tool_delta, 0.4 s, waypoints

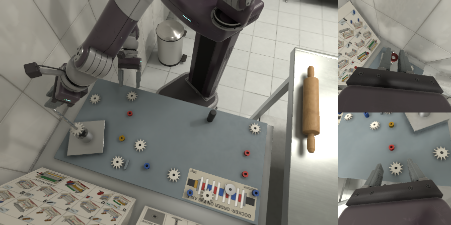R -177 758 496, -7 68 -73, -100 -1 9, 67. L -328 489 268, -74 67 -7, -10 0 99, 23. Base. Camera 849, 1 91 42, 100 -1 0

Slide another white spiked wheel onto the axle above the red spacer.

R490499509498501503500 L500501499500500500497 B500500500
